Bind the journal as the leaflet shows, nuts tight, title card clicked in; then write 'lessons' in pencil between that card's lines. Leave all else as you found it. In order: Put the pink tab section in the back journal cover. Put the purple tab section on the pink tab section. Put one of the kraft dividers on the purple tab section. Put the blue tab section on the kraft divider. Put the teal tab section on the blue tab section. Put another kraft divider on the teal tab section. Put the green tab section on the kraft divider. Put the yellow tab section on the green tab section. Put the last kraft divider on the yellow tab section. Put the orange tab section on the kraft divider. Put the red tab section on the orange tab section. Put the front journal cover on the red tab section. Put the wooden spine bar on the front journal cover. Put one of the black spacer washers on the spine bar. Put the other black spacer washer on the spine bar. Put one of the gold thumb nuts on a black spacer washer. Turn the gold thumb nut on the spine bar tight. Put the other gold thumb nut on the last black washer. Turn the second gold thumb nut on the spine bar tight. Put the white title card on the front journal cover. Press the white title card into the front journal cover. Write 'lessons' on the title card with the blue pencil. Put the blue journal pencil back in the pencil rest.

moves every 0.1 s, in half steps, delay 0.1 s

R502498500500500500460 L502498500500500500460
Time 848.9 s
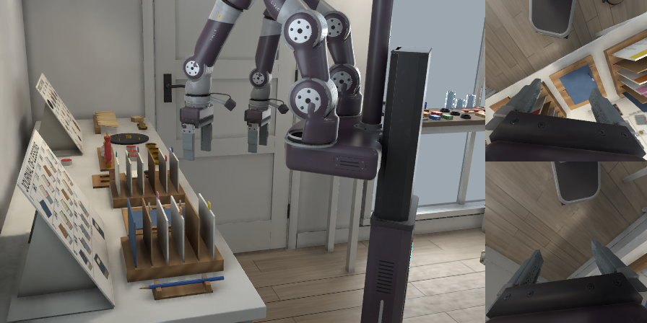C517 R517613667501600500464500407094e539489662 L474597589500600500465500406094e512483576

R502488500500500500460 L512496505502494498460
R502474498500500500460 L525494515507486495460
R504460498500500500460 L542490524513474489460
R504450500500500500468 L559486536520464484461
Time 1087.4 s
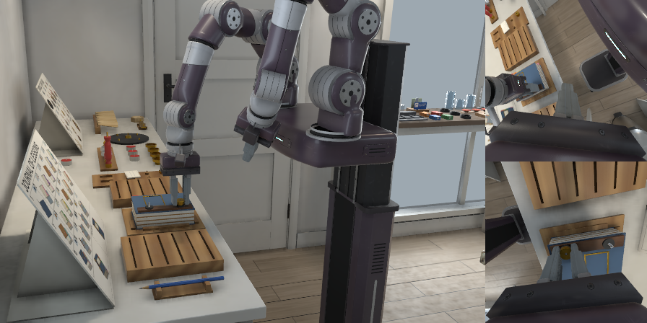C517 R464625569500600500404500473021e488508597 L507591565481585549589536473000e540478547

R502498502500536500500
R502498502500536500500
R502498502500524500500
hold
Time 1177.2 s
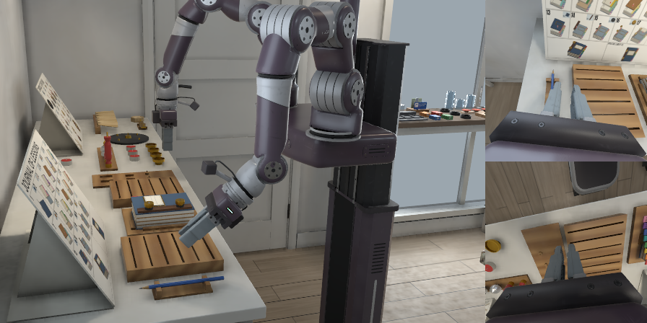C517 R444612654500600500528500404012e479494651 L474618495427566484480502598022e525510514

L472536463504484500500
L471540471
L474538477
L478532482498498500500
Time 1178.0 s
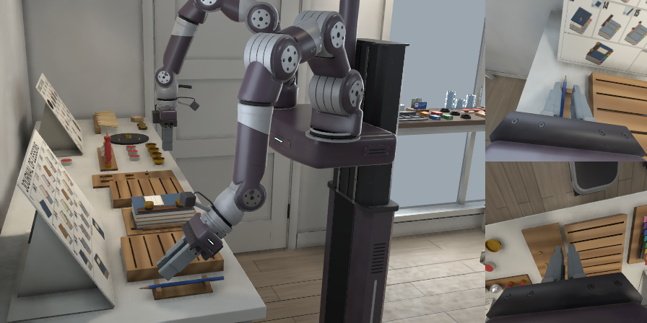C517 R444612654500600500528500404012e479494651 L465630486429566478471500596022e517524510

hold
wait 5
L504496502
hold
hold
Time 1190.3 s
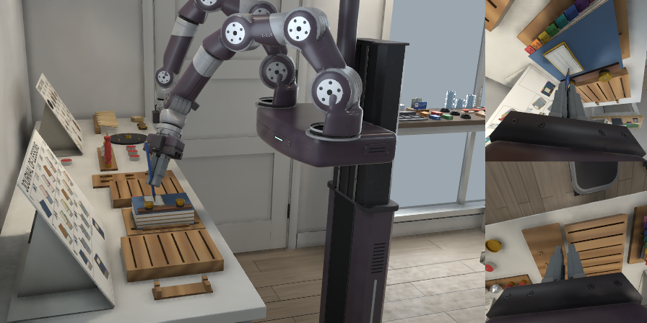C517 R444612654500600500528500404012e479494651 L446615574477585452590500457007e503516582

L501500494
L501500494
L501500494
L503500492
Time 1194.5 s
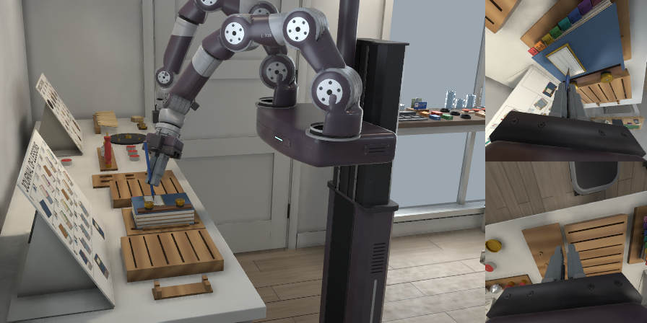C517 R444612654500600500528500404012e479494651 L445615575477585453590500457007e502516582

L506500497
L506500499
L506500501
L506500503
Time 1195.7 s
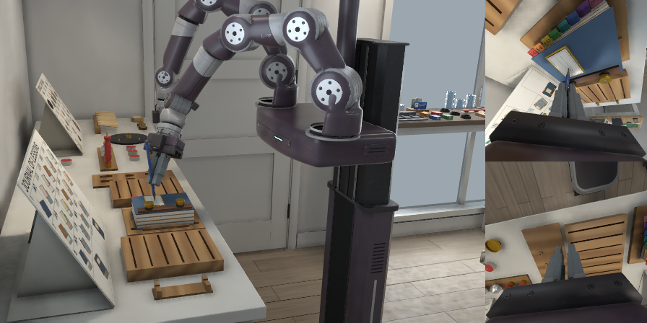C517 R444612654500600500528500404012e479494651 L446615576477585452590500457007e503516583

L507500495
hold
L505500492
L503500492
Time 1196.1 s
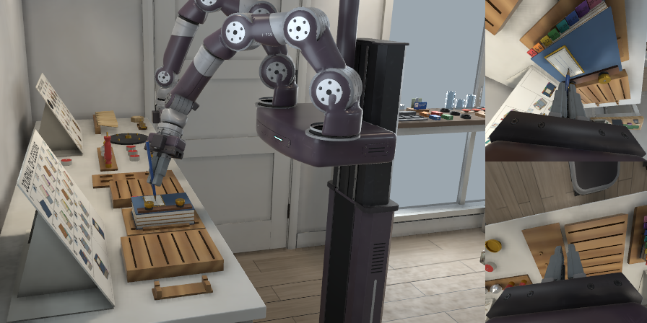C517 R444612654500600500528500404012e479494651 L446615576477585453590500456007e503515583

L503500492
hold
L501500494
hold
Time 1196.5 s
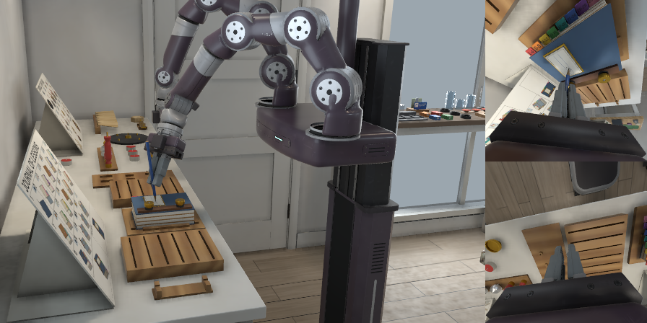C517 R444612654500600500528500404012e479494651 L446615575477585453590500457007e503515582

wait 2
L502496498
L502494502
L495494512
L488496521
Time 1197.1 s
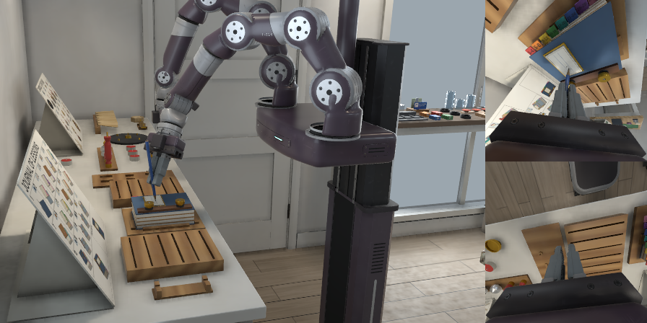C517 R444612654500600500528500404012e479494651 L446614575477585452590500457007e503515582

L492500515
L497502506
L502502496
L503500492
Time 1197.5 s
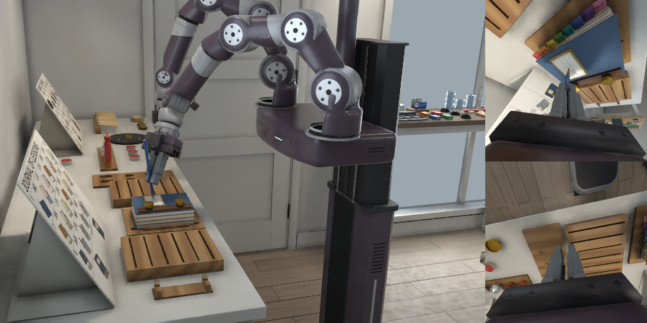C517 R444613654500600500528500404012e479494651 L444615578477585452590500457007e502517584

L503500492
L505500492
hold
L506500497
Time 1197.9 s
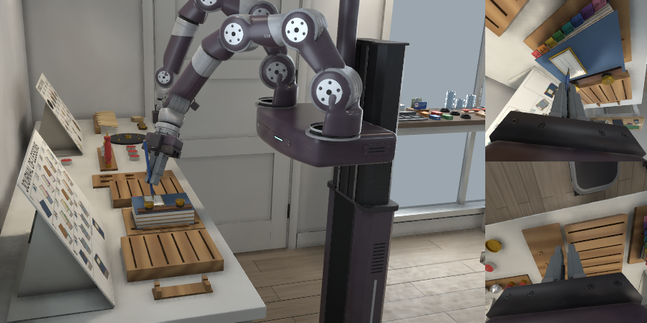C517 R444612654500600500528500404012e479494651 L444615577477585453590500457007e502516583

hold
L506500501
hold
L504500504
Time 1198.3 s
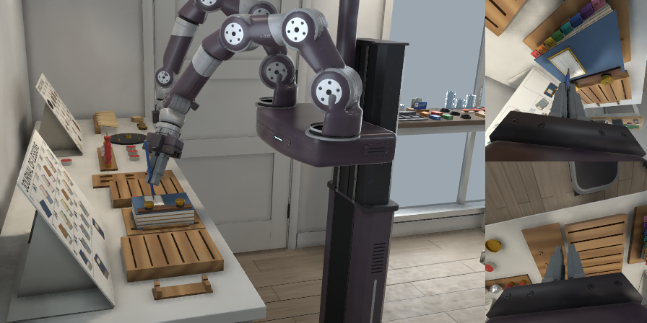C517 R444612654500600500528500404012e479494651 L445615577477585452590500457007e502516583

hold
L502500504
L502500504
L501500506
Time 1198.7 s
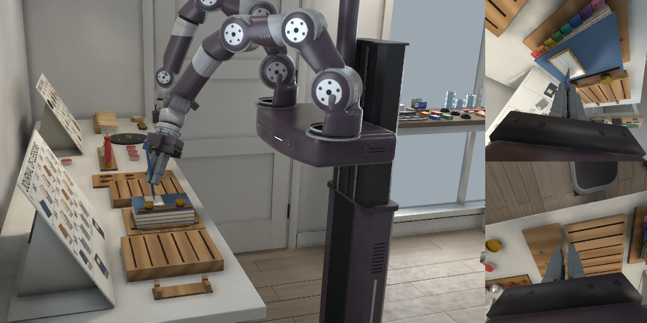C517 R444612654500600500528500404012e479494651 L445615578477585452590500457007e502516584

L504500504
L506500501
L506500499
L506500497
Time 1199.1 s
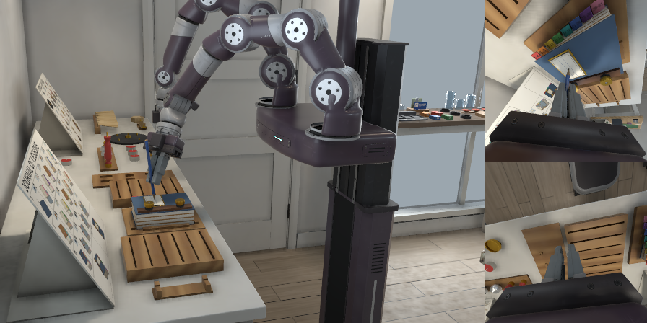C517 R444613654500600500528500404012e479494651 L445615578477585452590500457007e502516584

L507500495
L505500492
hold
L503500494
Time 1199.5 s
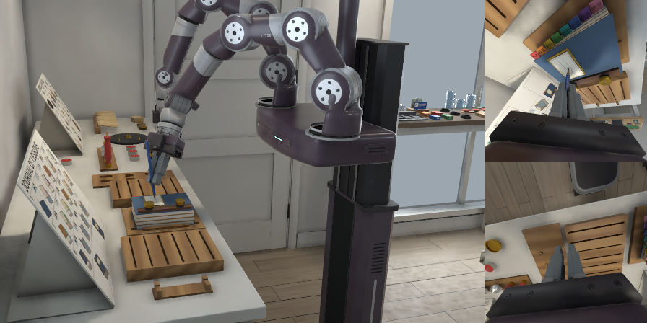C517 R444612654500600500528500404012e479494651 L445615578477585453590500457007e503516584

L503500494
L501500492
hold
hold
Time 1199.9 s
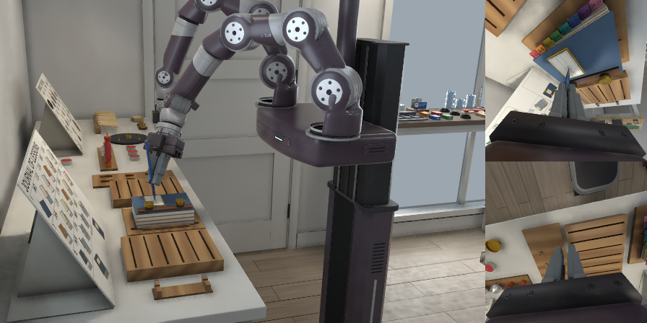C517 R444612654500600500528500404012e479494651 L445615577477585453590500457007e503516583

hold
L502496498
L502494502
L495494510
L490496517
L493500513
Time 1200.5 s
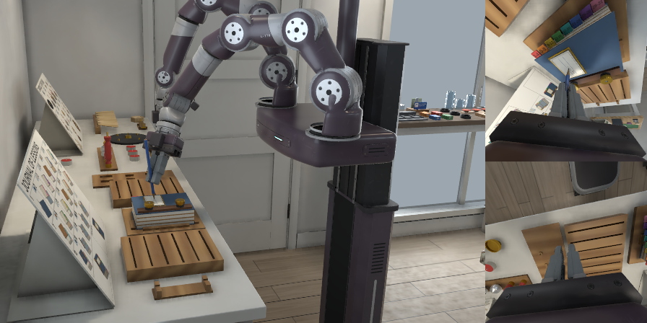C517 R444612654500600500528500404012e479494651 L444614578477585452590500457007e502516584

L497502506
L502502496
L505500492
L507500495
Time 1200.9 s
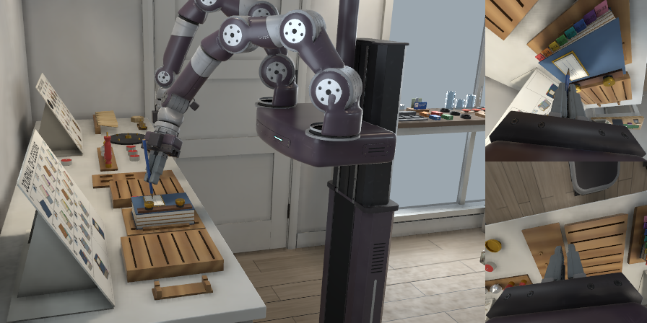C517 R444612654500600500528500404012e479494651 L444615579477585453590500457007e502517585

L506500497
L508500499
hold
L506500501
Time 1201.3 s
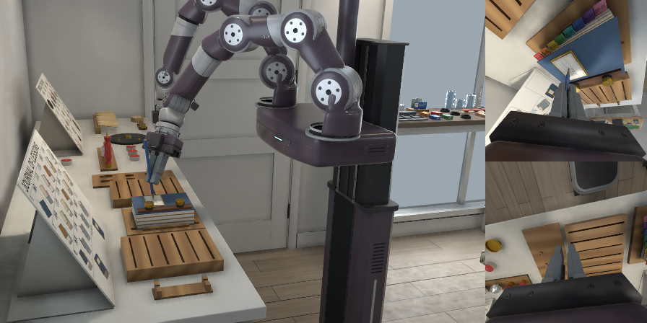C517 R444612654500600500528500404012e479494651 L444615579477585452590500457007e502517584

L506500501
L506500503
L506500503
L504500504
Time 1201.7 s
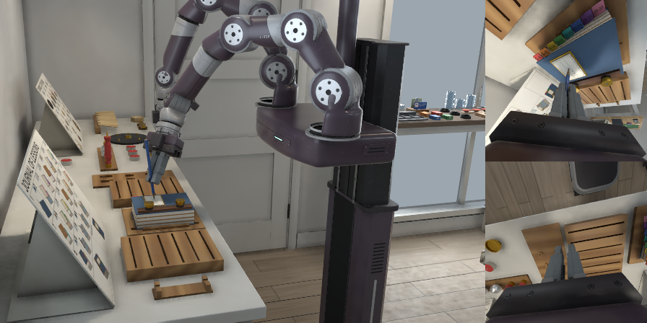C517 R444612654500600500528500404012e479494651 L445615579477585452590500457007e502517585

hold
L502498504
L500498504
L498498502
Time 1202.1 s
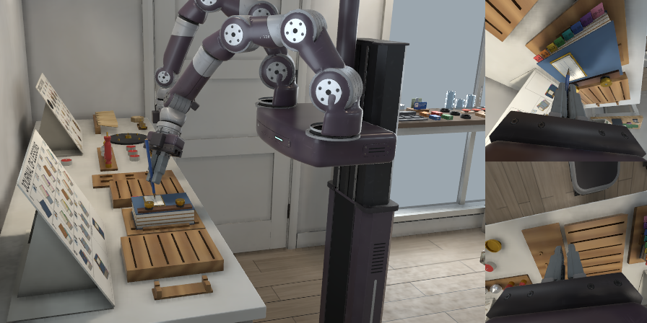C517 R444612654500600500528500404012e479494651 L445615580477585452590500457007e502517585

L498498500
L498500498
hold
L498500496
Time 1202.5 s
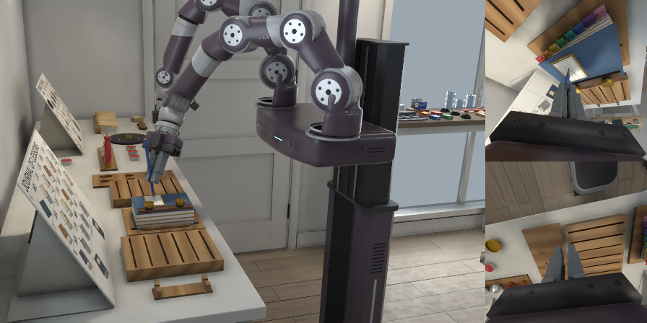C517 R444612654500600500528500404012e479494651 L444615580477585453590500457007e502517585

hold
L499500494
hold
L503500494
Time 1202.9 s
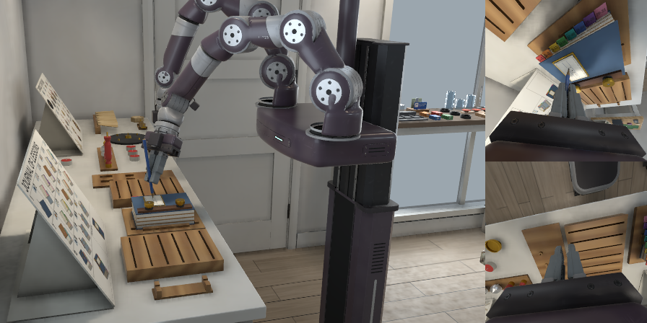C517 R444612654500600500528500404012e479494651 L443615580477585453590500457007e501517585

L503500492
L505500492
L505500494
hold
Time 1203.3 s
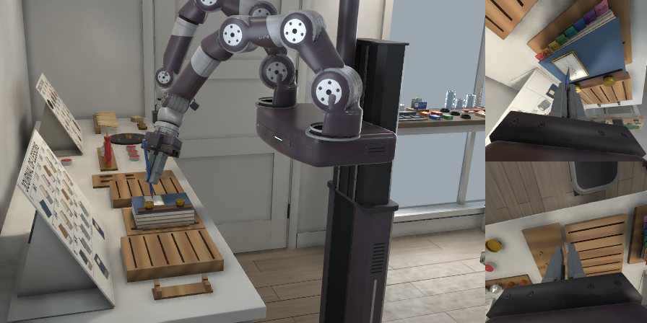C517 R444612654500600500528500404012e479494651 L444615579477585453590500457007e502517584

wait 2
L502496498
L502494500
L499494506
L499496512
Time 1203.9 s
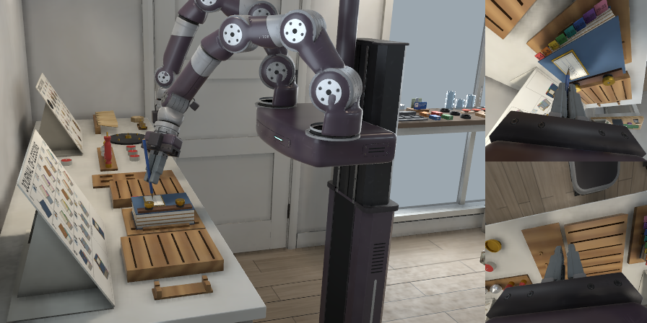C517 R444612654500600500528500404012e479494651 L443614579477585452590500457007e502517584

L499500508
L502502502
L506502501
L510500501
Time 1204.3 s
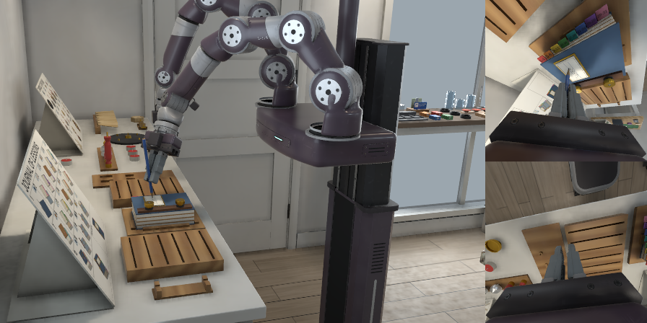C517 R444612654500600500528500404012e479494651 L443615581477585452590500457007e501517585

L510500501
L510500501
L504500498
L500500498
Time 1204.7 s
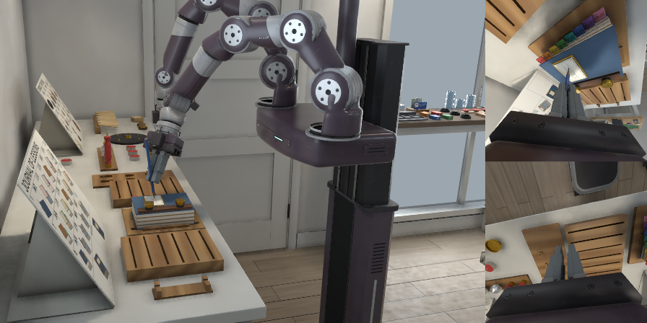C517 R444612654500600500528500404012e479494651 L444615581477585452590500457007e502517586

L498500496
L496500496
hold
L496498498
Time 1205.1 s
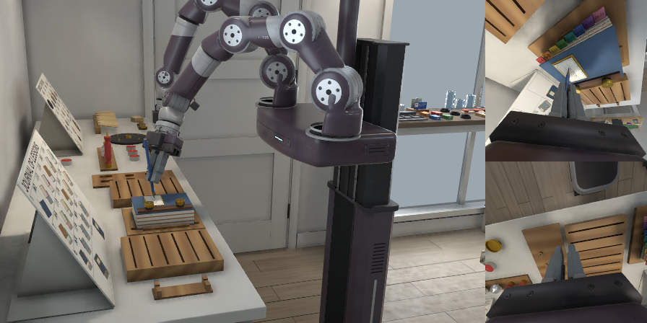C517 R444612654500600500528500404012e479494651 L444615581478585453590499457007e502517586

L496498498
L496500500
L498498502
L498498504
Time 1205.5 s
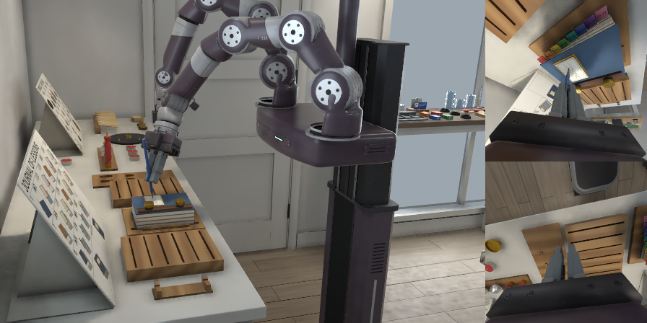C517 R444612654500600500528500404012e479494651 L443615581478585452590499457007e501518586

hold
L502500502
L504500502
L506500503
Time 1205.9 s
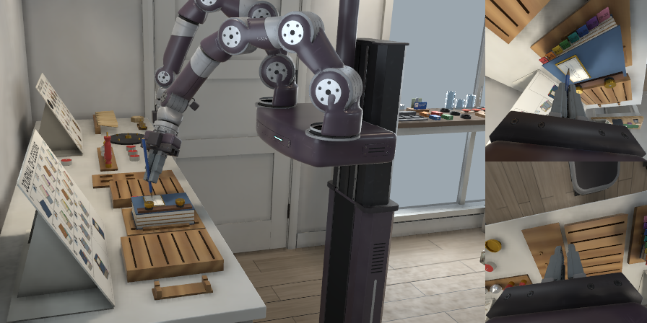C517 R444612654500600500528500404012e479494651 L443615582477585452590500457007e501518586

hold
L508500501
hold
L508500499
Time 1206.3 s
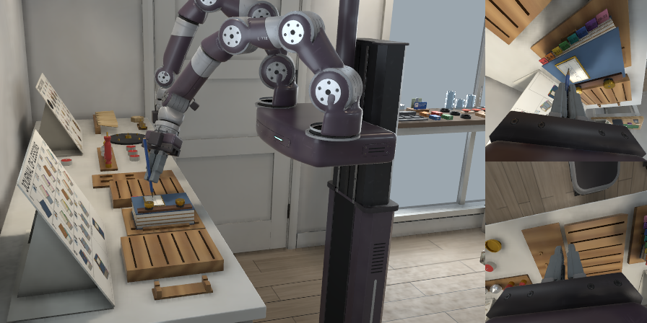C517 R444612654500600500528500404012e479494651 L443615582477585452590500457007e501518586

L508500499
L508500501
hold
hold
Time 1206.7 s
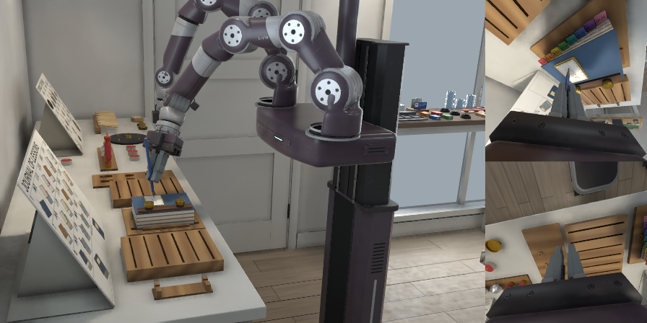C517 R444612654500600500528500404012e479494651 L444615582477585452590500457007e502517586

L504500498
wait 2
L504496498
L502494498
L494494503
L489496509
L493500507
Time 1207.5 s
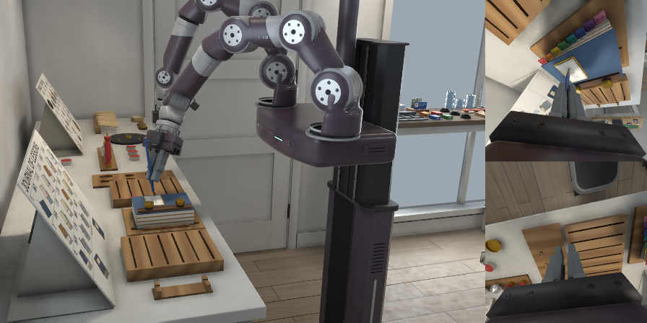C517 R444612654500600500528500404012e479494651 L444614583477585452590500457007e502517586

L500504502
L502502496
L503500494
L503500492
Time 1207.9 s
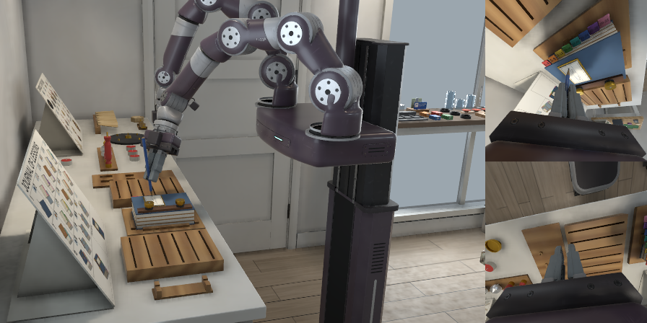C517 R444612654500600500528500404012e479494651 L442615584477585452590500457007e501518587

L505500492
hold
L506500497
hold
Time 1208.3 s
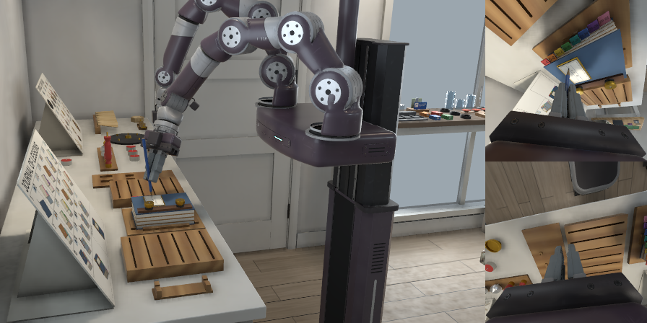C517 R444612654500600500528500404012e479494651 L442615583477585453590500457007e501518587

L506500501
L506500503
L504500504
L502500504
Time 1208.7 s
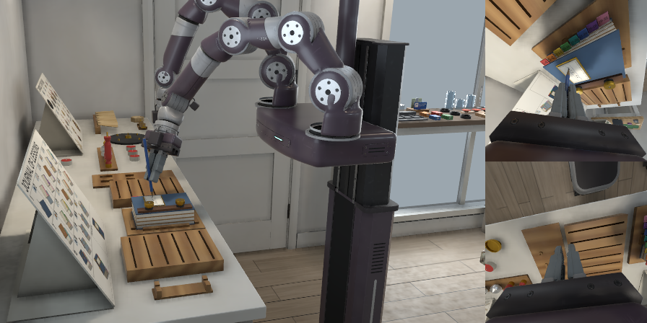C517 R444612654500600500528500404012e479494651 L443615583477585452590500457007e501518587

L502500504
L502500504
L502500504
L504500504
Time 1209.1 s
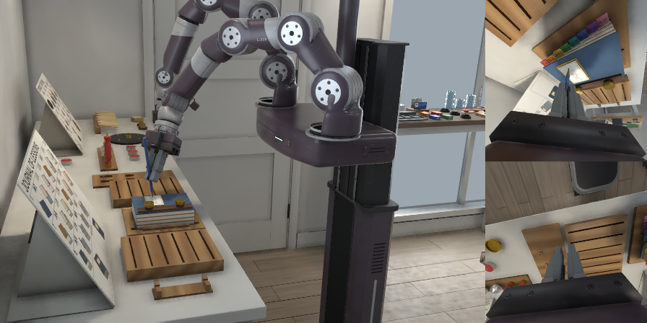C517 R444612654500600500528500404012e479494651 L443615584477585452590500457007e501519587

L506500501
L506500499
L506500497
L507500495
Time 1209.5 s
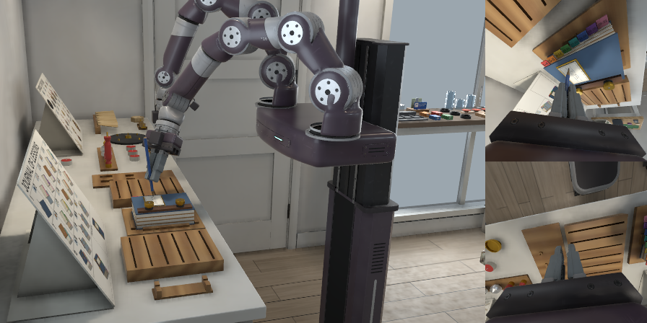C517 R444613654500600500528500404012e479494651 L443615584477585452590500457007e501518587

L505500492
hold
L503500494
L501500494
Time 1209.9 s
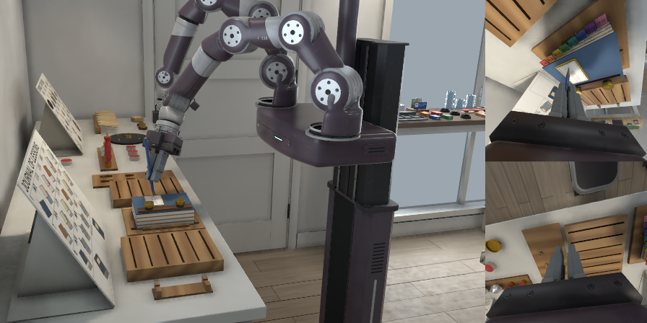C517 R444612654500600500528500404012e479494651 L444615583477585453590500457007e502518587

L501500492
hold
hold
hold
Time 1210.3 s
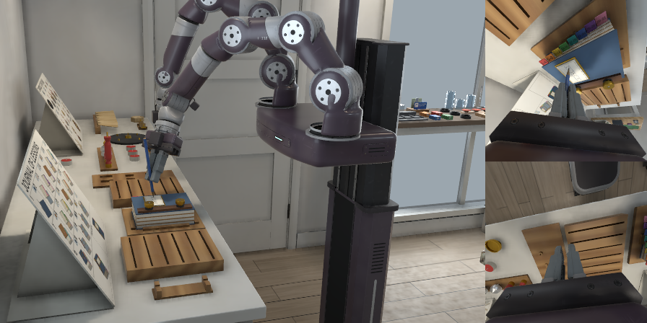C517 R444612654500600500528500404012e479494651 L443615583477585453590500457007e501518586

L502494498
L502488500502500500500
L490486503513500495500
L479488504526500487500
L472490501534500483500
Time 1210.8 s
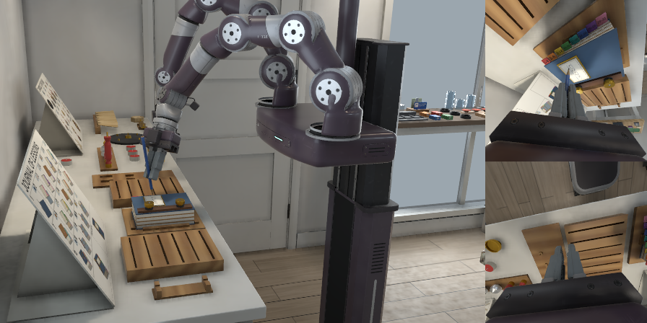C517 R444612654500600500528500404012e479494651 L442613583480588458590500457007e501516585

L472492501534500485500
L482492502521500492500
hold
hold
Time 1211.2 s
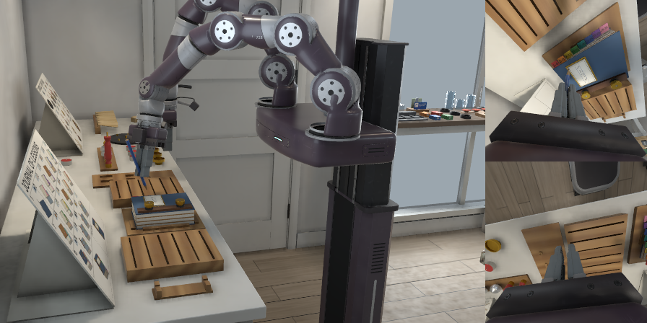C517 R444613654500600500528500404012e479494651 L437612584488596475590500456007e496515579

L504498498
hold
hold
hold
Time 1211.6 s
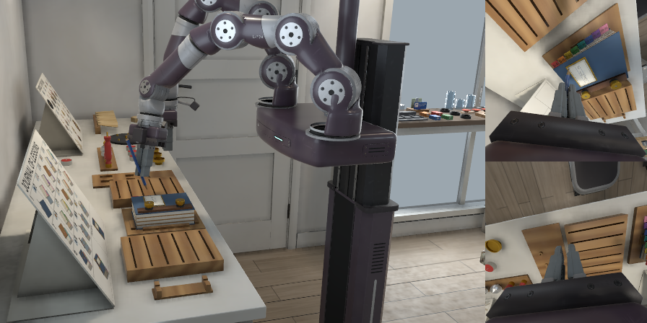C517 R444612654500600500528500404012e479494651 L437612584488596475590500456007e496514579

L502498496
hold
hold
hold
hold
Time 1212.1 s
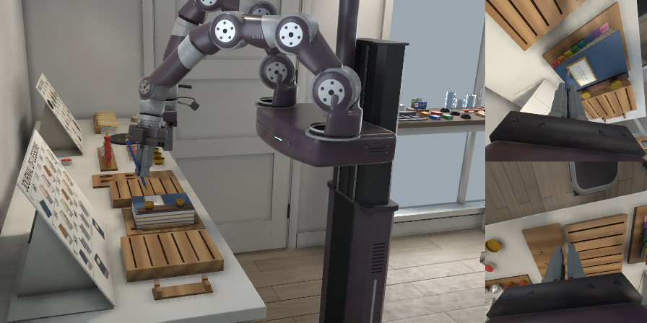C517 R444612654500600500528500404012e479494651 L437612584488596475590500456007e496514579

hold
hold
hold
hold
L504498500
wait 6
L505490492
L507482487
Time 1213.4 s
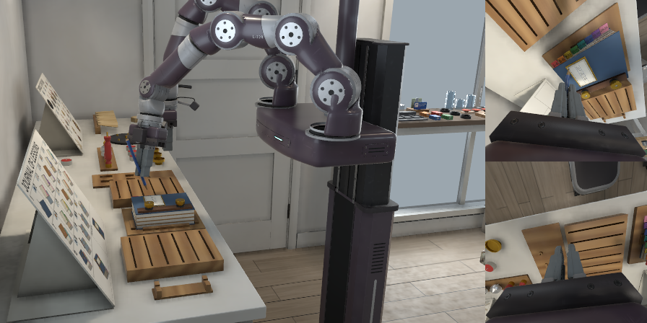C517 R444612654500600500528500404012e479494651 L437612584488596475590500456007e496514579

hold
L504494496
hold
hold
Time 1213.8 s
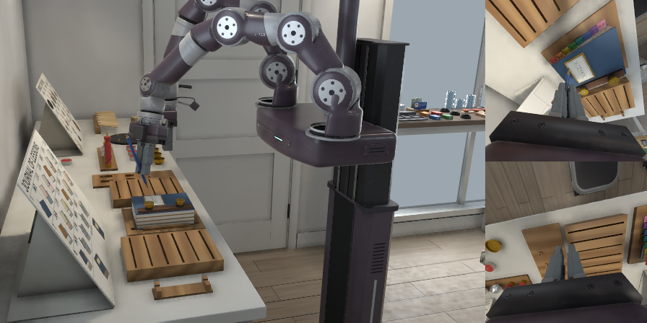C517 R444612654500600500528500404012e479494651 L438609582488596475590500456007e497512578

hold
hold
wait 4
L505500492502476500500
Re496500500 L505504486502452500500e490524497
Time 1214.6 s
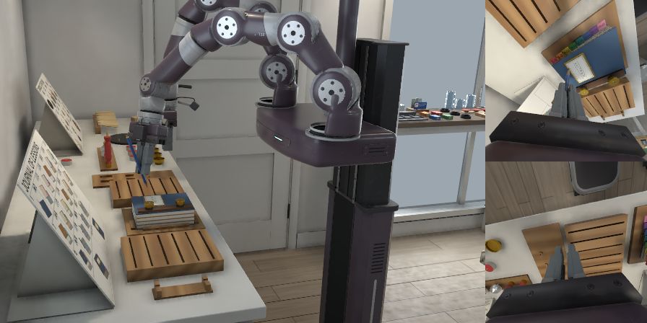C517 R444612654500600500528500404012e479494651 L438609582488596475590500456007e497512578

L506506484500442500500
L507506487498446500500
L507502493500466500500
L504500496500488502500
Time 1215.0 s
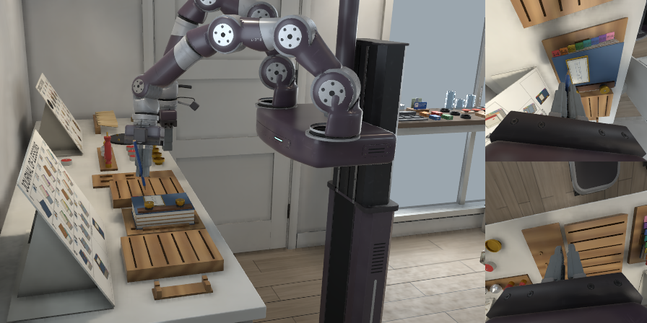C517 R444612654500600500528500404012e478494651 L438611580499596473600500493007e494517577

hold
hold
hold
hold
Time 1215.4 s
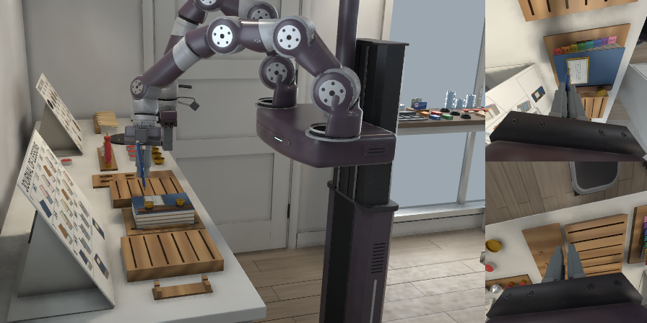C517 R444612654500600500528500404012e478494651 L439611579499596472600500499007e494517577

hold
L510498499488520503500
L520498502475540505500
L524498504469550507500
L524500504469548507500
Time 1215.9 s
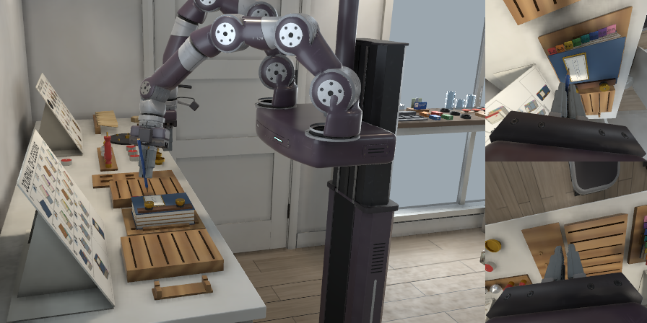C517 R444613654500600500528500404012e478494651 L441611580491592463598502480007e497516580

L518506504475536505500
L510514501485524505500
L506512499494512501500
hold
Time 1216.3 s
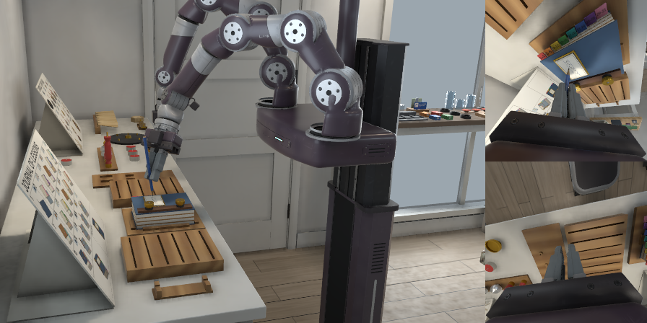C517 R444612654500600500528500404012e478494651 L444614580477585453590500457007e502516585

hold
hold
hold
L502500498
L502502498
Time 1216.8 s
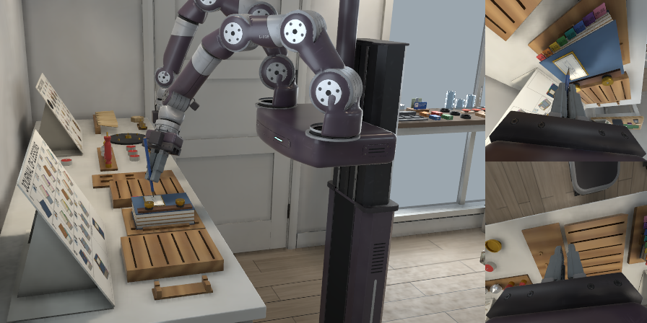C517 R444612654500600500528500404012e478494651 L444614580477585453590500457007e502516585

L502502498
L502502498
L502502498
L502502500
